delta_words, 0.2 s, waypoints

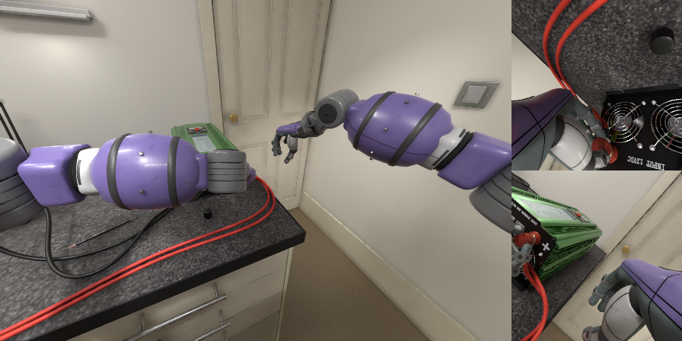R 86 221 508, -10 97 23, -53 -25 81, 29, tips 15 25 124, 24 70 126, 6 69 125, -10 40 66. L -77 231 459, -40 -1 92, -58 -77 -26, 14, tips 16 -32 124, 23 -61 125, 5 -60 124, -10 -40 60. Base. Head 0 29. Camera 348, 0 48 88, 100 0 0

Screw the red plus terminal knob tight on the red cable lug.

R right 0 open 1t500501500i500500500m500499500r500500500 L right 1 down 2 tipnear 12 tipleft 26 close 14t502471487i498516494m500514493r500499498 B500500500
